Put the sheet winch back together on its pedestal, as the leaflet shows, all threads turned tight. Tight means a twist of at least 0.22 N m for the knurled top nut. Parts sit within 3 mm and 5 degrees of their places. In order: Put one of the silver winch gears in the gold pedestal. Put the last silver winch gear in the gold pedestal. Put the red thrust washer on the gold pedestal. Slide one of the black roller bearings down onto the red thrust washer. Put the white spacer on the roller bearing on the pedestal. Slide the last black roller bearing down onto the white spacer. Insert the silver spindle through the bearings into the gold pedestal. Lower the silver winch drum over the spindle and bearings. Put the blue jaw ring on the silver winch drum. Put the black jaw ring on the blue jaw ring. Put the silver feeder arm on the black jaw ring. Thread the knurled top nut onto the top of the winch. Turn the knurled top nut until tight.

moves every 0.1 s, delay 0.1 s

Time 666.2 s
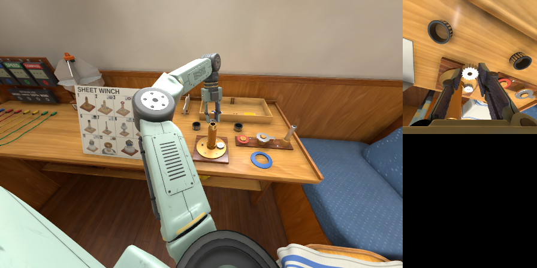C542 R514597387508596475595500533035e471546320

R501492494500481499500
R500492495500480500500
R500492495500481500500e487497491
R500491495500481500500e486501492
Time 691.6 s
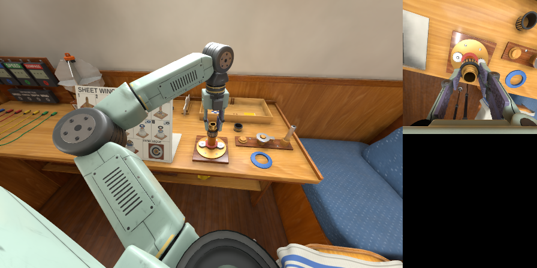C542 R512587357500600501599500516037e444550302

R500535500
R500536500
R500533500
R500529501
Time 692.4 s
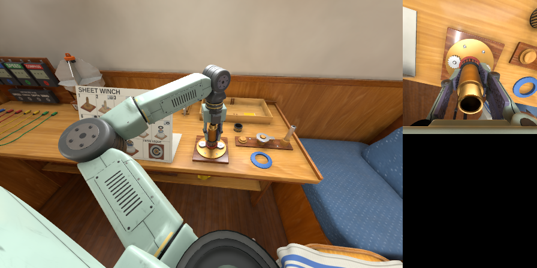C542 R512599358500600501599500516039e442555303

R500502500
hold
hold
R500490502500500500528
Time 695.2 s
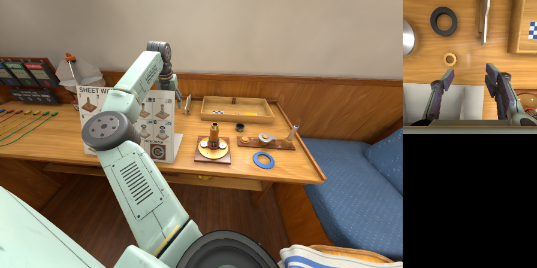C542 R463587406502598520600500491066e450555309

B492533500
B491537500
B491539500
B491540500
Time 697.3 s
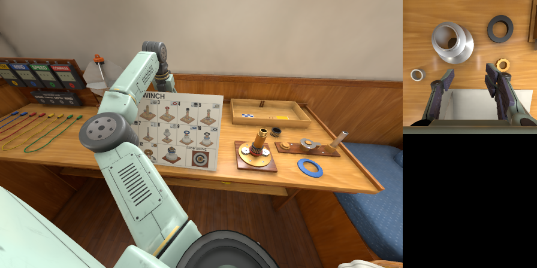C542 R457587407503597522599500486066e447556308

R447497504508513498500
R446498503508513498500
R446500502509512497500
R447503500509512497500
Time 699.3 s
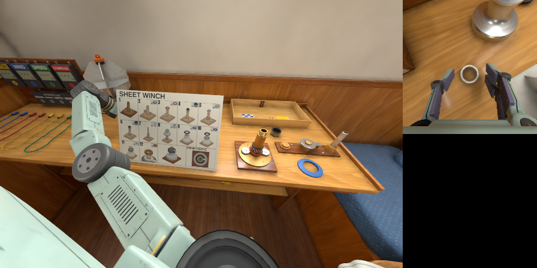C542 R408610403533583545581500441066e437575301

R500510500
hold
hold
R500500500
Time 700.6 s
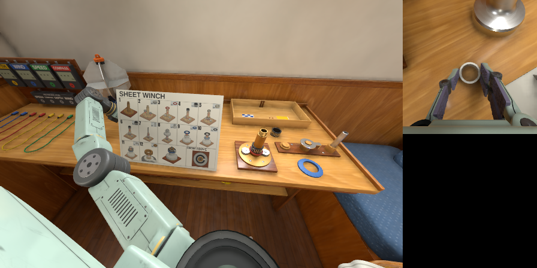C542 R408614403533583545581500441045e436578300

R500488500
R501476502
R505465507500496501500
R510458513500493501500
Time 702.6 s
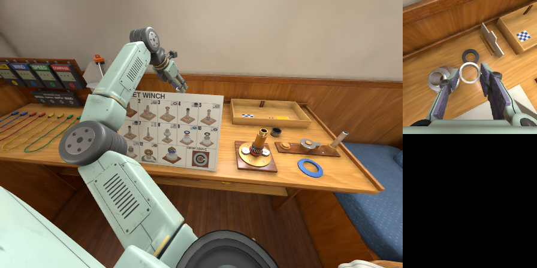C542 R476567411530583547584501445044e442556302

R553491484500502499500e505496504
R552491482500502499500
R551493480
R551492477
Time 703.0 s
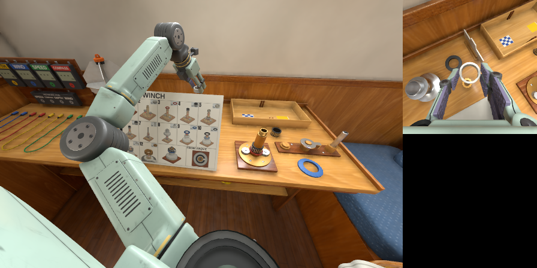C542 R498564404531583546582501443044e443554303

R550493474500501500500
R548493472
R546495469
R543496467
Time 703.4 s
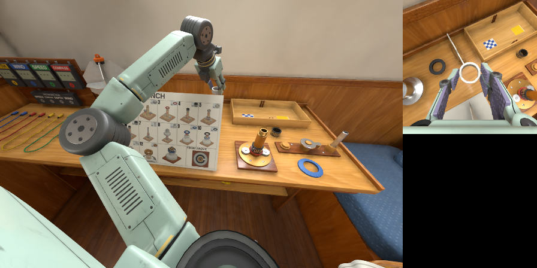C542 R520561393531583547582501443044e446549303

R541498464499501499500
R539501461
R537506458e504500505
R534509457e504507509
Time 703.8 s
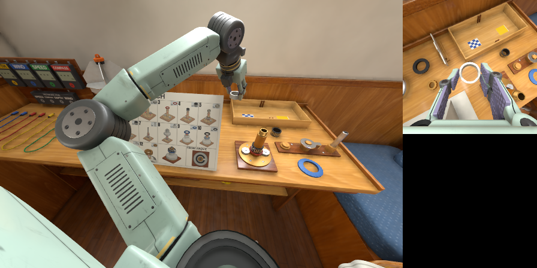C542 R537560378532583546582500442044e448544303

R532512456e504505507
R530513456
R528515456499501500500
R525517458e507507511
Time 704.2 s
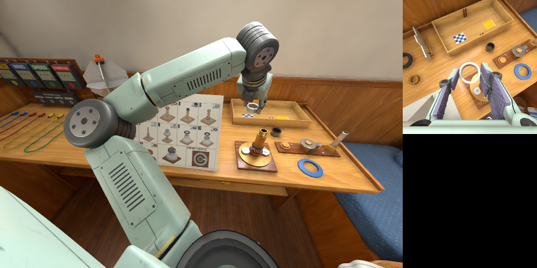C542 R551565360532583546582500442044e450545305

R518517468e507513514
R511514481
R506509490
R503505495
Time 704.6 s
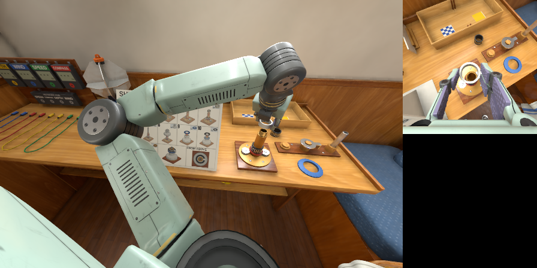C543 R559572346533583546581500442044e452547308

R501504499
R500504500
hold
hold
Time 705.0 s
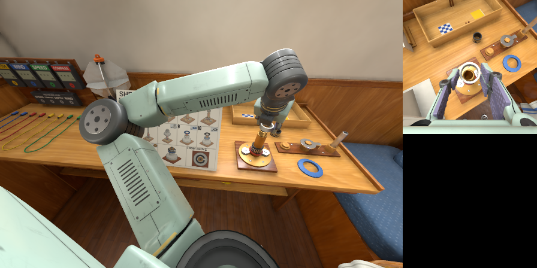C542 R560574345533583545581500442044e453547309

hold
R498507500
R497514500
R497518500
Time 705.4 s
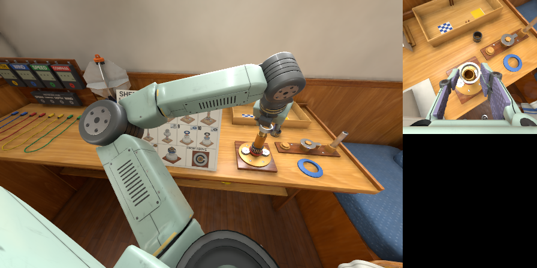C542 R559576345533583545581500442044e452548309

R499518500
R500520500
R500523499
R500528499
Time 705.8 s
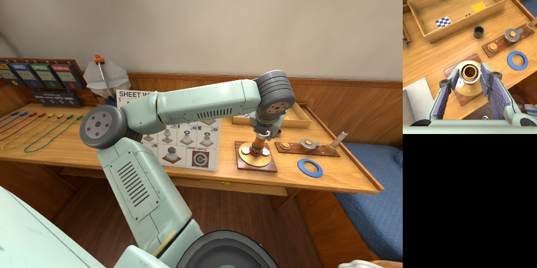C542 R559584345533583545581500442044e450551309

R500529500
R500525500
R500518500
R500509500
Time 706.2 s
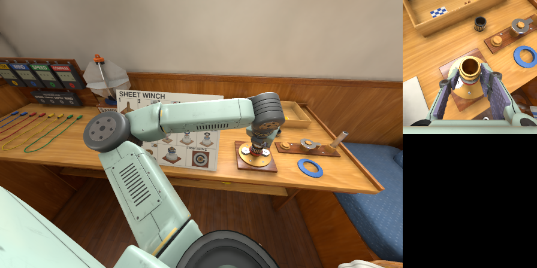C542 R559595345533583545581500442044e449556309

hold
hold
R500500500500500500522
hold
hold
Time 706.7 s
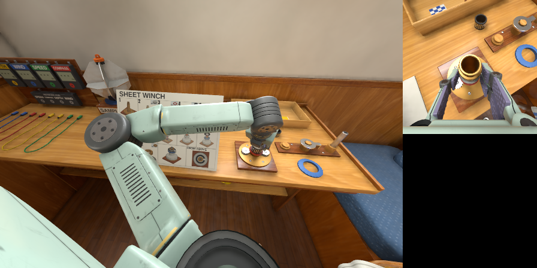C542 R559597345533583545581500442045e449557310

hold
hold
hold
R500498500
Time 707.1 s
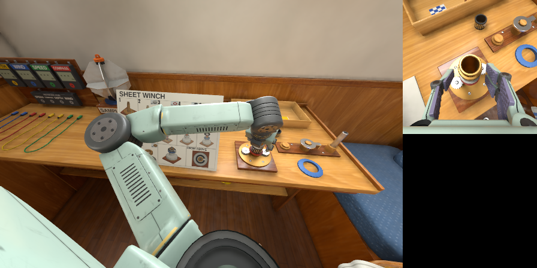C542 R559597345533583545581500442067e449557310

R500489500
R500480501
R503478505497499503500
R507480509493498506500
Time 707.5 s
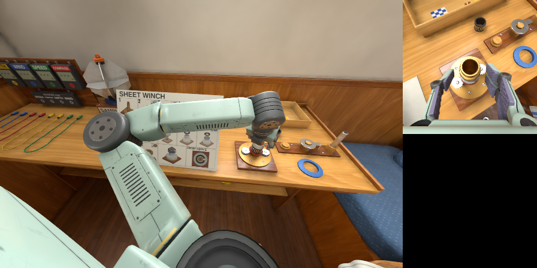C542 R559593345533583545581500442067e449555309

R513488516489496508500
R517494522487495510500
R519500527487495510500e548492526
R519503529487495510500e550507529
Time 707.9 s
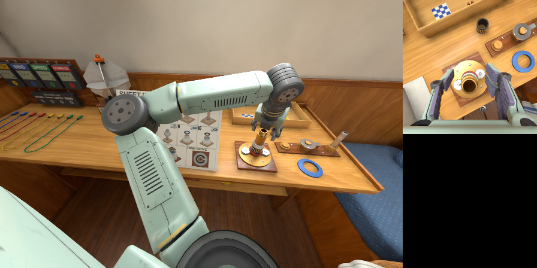C542 R564587351521592534584501446067e463547316

R520507531487494510500e554510528
R521509531487494510500
R520510531487495510500
R518511531486495509500e557500511
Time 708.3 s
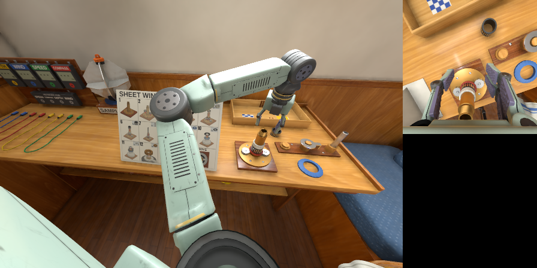C542 R573589365503599513588503453067e491549328

R517515534486495508500
R514519533486495507500
R511526531486494505500
R507528526487494503500
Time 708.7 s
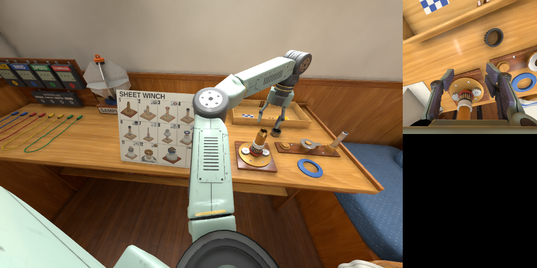C542 R579594377493600493591503458067e511552331

R504524518490495502500
R502517510494497502500
R500510505498499501500
R499505503499499500500
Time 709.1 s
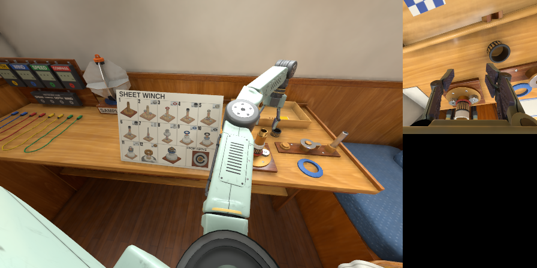C543 R581603385491597477593500464067e530560331

R499502502
hold
hold
hold
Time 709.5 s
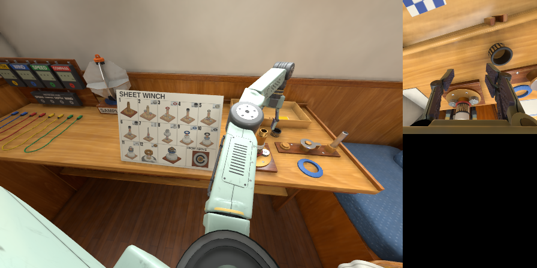C542 R581604386491597476594500465067e532561330

hold
R513497499504500499500
R528494497509500497500
R540493495513501495500
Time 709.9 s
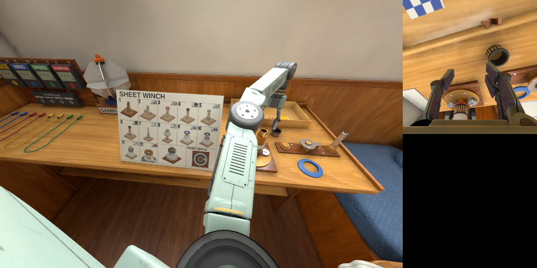C543 R585604385492598479594500465067e532561330

R540496496514500494500
R529500498512500495500
R516504499508500497500
R506504500504500498500
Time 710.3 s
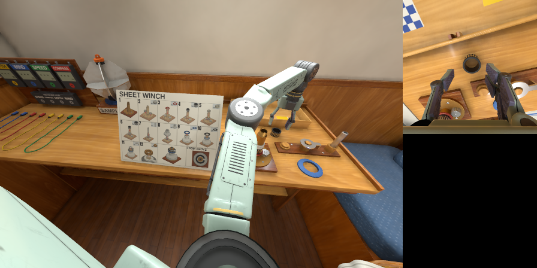C542 R599603384498600497593501464067e531557330

R503503500
R501501500501500499500
hold
hold
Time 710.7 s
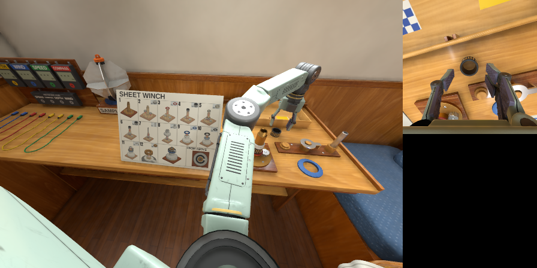C542 R600604384500600500593500464067e529558330

hold
R499510501
R499518501
R499521501
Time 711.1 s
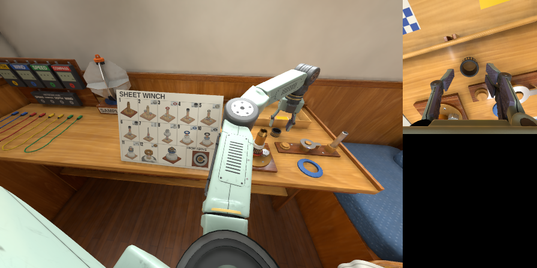C542 R600606384500600500593500464067e528558331

R499515500
R500509499
R500503500
hold
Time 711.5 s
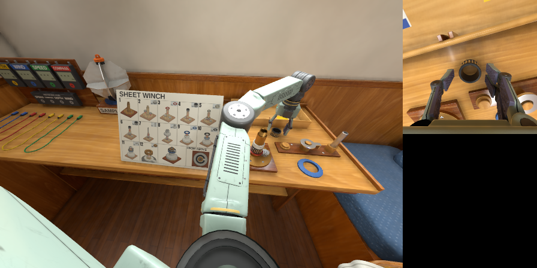C542 R600612384500600500593500464067e526561332

hold
R500499500500500500473
hold
hold
hold
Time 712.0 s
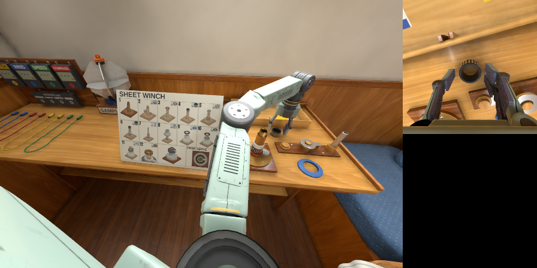C542 R600612384500600500593500464059e526561332

hold
hold
hold
R500500500500500500493
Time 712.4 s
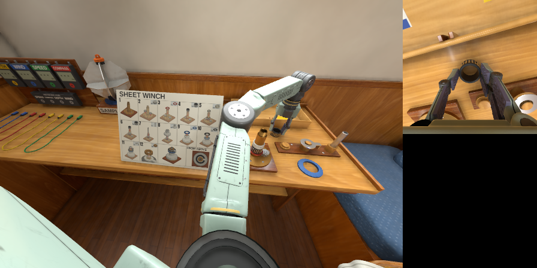C542 R600612384500600500593500464046e527561332

R500499500500500500504
R500489500
R499478499
R493469493500496500500
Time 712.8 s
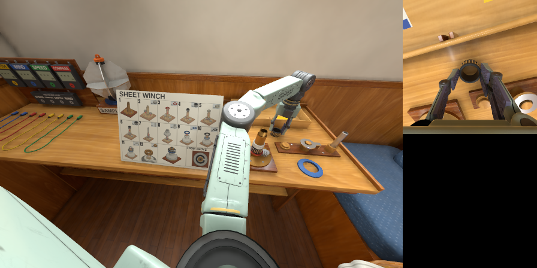C543 R599610384500600500593500464045e527560331

R486466486500492500500
R478465480500490500500
R473467475499489500500
R469468471499489500500
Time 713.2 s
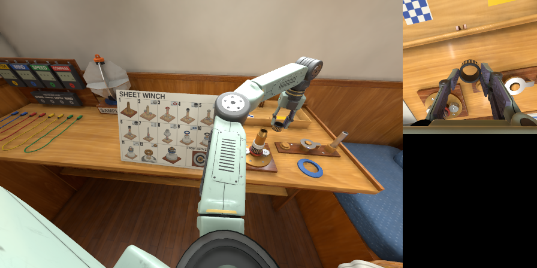C542 R594597379500600501596500473045e519553331

R469470470499489500500
R468470469499489500500
R468471470498489501500
R469471471498489501500
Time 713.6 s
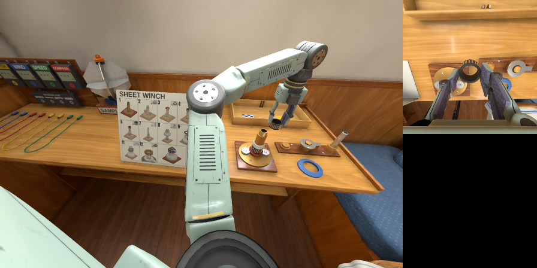C542 R581584367501600501599500489045e502544328

R469470470499489500500
R469473470499489500500
R469479472499489500500
R475490478499491500500
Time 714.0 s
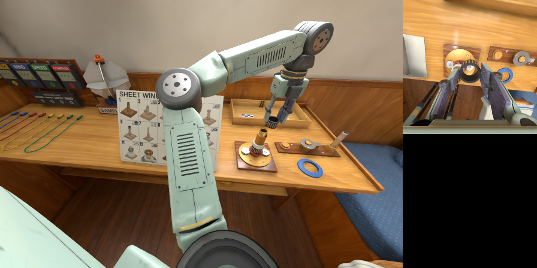C542 R568572354500600501600500505045e487536322

R483498484499493500500e482504496
R491503491499496501500e491513504
R496504497e497513506
R498503499
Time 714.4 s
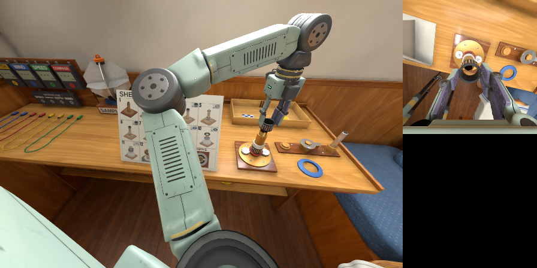C542 R561570347500600501599500515045e479536319

R500502500500499500500
R500502500
hold
hold
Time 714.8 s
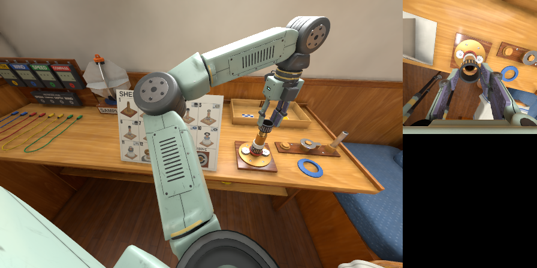C542 R560571347500600500599500516045e479538320

hold
R500505500
R499511500
R499515500
R500515500
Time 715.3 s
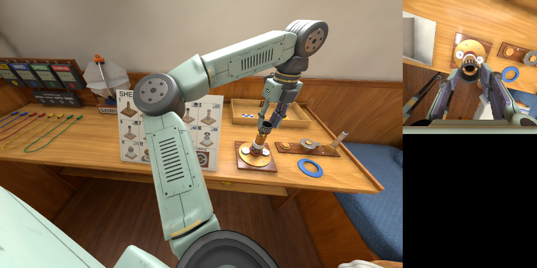C542 R560574347500600500599500516045e477539320

R500513500
R500509500
R500505500
hold
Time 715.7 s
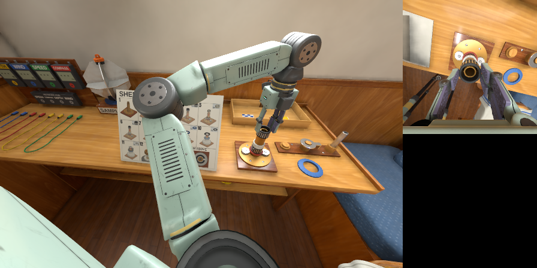C542 R560578347500600500599500516045e477541321

hold
R500503500500501500510
R500503500500501500508
R500502500500500500500
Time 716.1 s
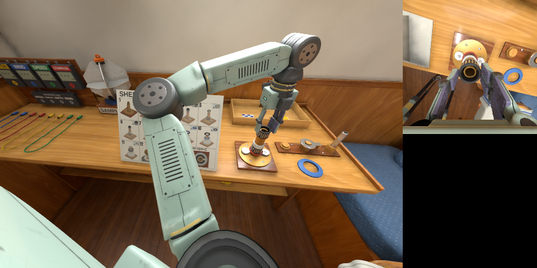C542 R560579347500600500599500515049e477541321

hold
R500496500
R500489500
R500487500
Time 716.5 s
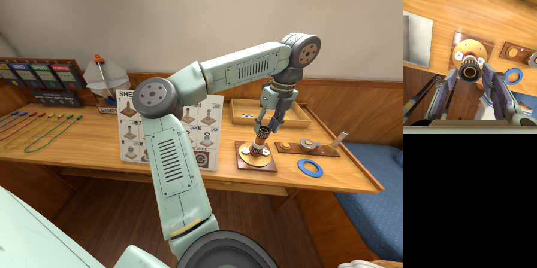C542 R560578347500600500599500516054e477541321

hold
R500498500
hold
hold
R500500500500500500485
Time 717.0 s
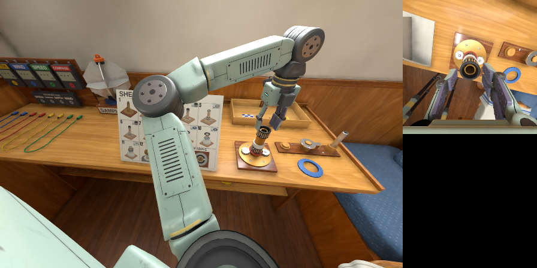C542 R560575347500600500599500516053e477539320

hold
hold
hold
hold
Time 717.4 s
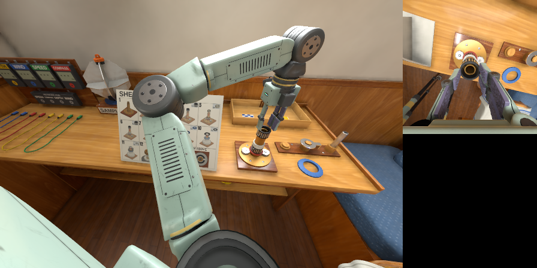C542 R560575347500600500599500516038e477539320

hold
R500503500
R500509500
R500515500
R500520500
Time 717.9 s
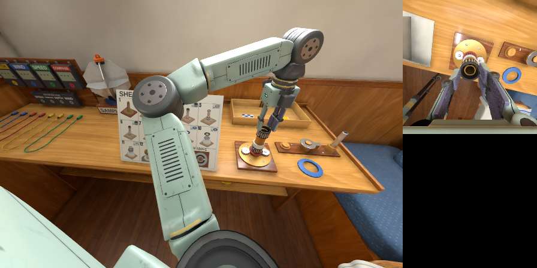C542 R560577347500600500599500516039e477540320

R500528500
R500533500
R500533501
R501529500
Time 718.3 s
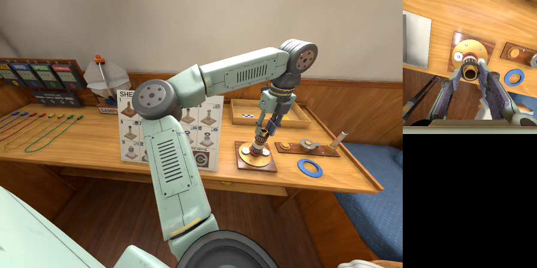C542 R560583347500600501599500516039e476543321

R501523500
R501518500
R500512500
R501506500
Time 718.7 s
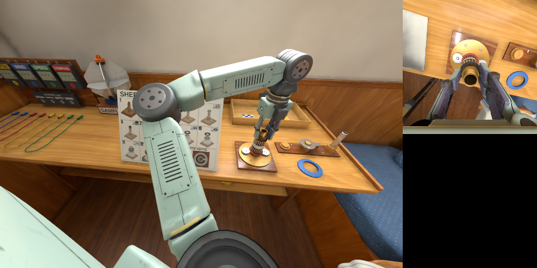C542 R560587347500600501599500516039e475544322

R501502500
R501502500499500500497
R500502500500500500490
hold
